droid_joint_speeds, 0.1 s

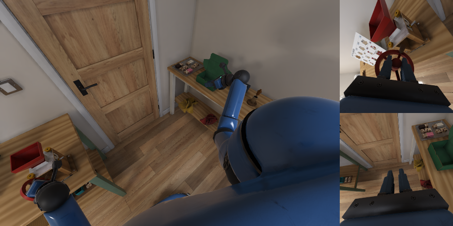R joints 51 33 90 43 -93 131, 572 -584 293, 75 15 -64, 21 -98 1, 17. L joints 10 -13 135 -27 -73 132, 453 378 220, 61 55 -58, -26 -55 -79, 26. Torso joints 772. Base. Camera 97 -37 832, 55 -30 -78, -48 -88 0

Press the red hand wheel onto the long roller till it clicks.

[0.00, 0.01, -0.02, 0.00, 0.01, -0.01, 0.82, -0.83, 0.42, 0.06, -0.60, -0.75, -0.03, 0.86, 0.000, 0.000, 0.000, 0.00]
